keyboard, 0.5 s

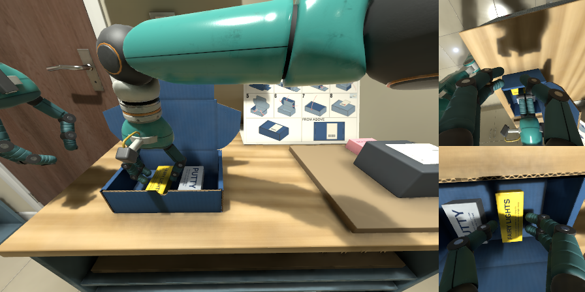R -140 234 254, -7 100 7, -100 -7 -1, 47, tips 0 -33 145, 12 31 146, -12 31 147. L -306 150 230, 25 97 1, 24 -7 97, 26, tips 0 22 145, 12 -21 147, -12 -20 147. Base. Head 0 31. Camera 276, 0 52 85, 100 0 0

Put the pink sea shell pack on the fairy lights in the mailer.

R> r75 thumb 0 1 0 index 0 1 0 middle 0 1 0
